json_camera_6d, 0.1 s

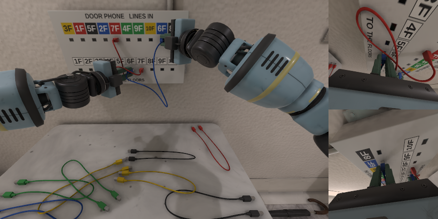R 0 -233 461, -51 -44 74, 0 86 51, 12. L -135 -141 513, 48 -45 75, 0 -86 -51, 12. Base. Head 2 31. Camera 1203, 0 -86 -51
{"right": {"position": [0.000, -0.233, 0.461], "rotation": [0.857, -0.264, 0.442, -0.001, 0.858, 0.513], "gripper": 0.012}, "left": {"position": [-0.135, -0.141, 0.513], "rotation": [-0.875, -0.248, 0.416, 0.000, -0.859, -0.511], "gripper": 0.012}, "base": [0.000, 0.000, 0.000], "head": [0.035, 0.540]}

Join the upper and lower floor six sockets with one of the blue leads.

{"right": {"position": [0.001, -0.234, 0.462], "rotation": [0.860, -0.262, 0.439, -0.002, 0.857, 0.515], "gripper": 0.000}, "left": {"position": [-0.131, -0.141, 0.512], "rotation": [-0.875, -0.248, 0.416, 0.000, -0.859, -0.512], "gripper": 0.000}, "base": [0.000, 0.000, 0.000], "head": [0.035, 0.540]}
